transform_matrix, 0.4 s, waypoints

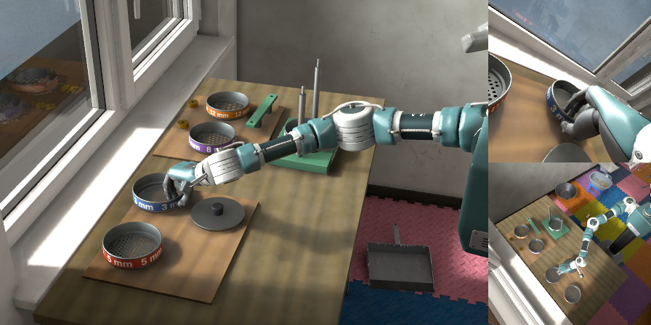R 791 -21 43, 27 -9 -96, 91 -29 29, 14, tips 15 32 124, 24 63 125, 6 59 125, -10 40 66, -22 40 59. Base. Camera 66 1204 1052, 34 -77 -54, -91 -41 0
matrix: 0.302 0.913 0.273 0.791 0.953 -0.289 -0.087 -0.021 -0.001 0.287 -0.958 0.043; gripper: 0.014; thumb: 0.015 0.032 0.124; index: 0.024 0.063 0.125; middle: 0.006 0.059 0.125; ring: -0.010 0.040 0.066; little: -0.022 0.040 0.059
base: 0.000 0.000 0.000

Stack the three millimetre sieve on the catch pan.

matrix: 0.302 0.913 0.275 0.791 0.953 -0.289 -0.087 -0.021 0.000 0.288 -0.958 0.037; gripper: 0.000; thumb: 0.015 0.040 0.125; index: 0.024 0.055 0.125; middle: 0.006 0.051 0.125; ring: -0.010 0.040 0.065; little: -0.021 0.040 0.059
